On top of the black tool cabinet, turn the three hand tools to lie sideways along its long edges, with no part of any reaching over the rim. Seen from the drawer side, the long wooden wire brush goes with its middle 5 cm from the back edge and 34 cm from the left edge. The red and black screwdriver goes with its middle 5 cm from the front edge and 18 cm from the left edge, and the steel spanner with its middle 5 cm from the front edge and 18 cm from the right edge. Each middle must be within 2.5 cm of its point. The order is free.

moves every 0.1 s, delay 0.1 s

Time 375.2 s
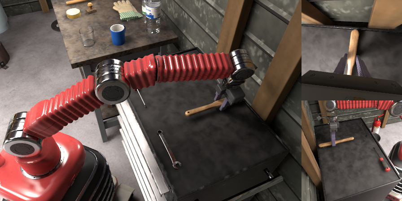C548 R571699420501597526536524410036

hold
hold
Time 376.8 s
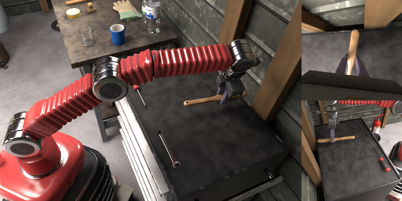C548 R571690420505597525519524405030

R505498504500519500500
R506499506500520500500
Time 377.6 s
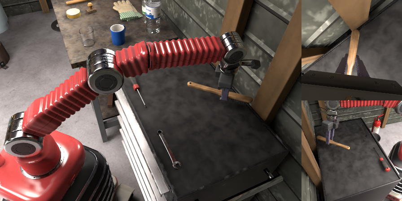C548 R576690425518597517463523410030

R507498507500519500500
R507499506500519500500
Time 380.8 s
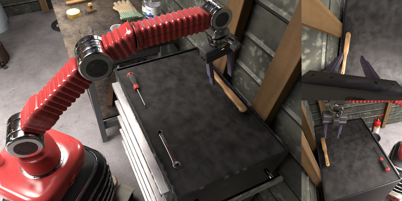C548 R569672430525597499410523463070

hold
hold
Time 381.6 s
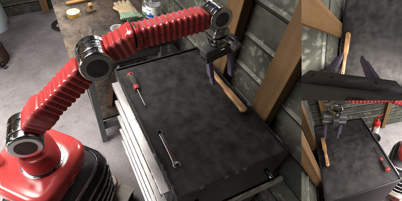C548 R569672430525597499410523463070

done
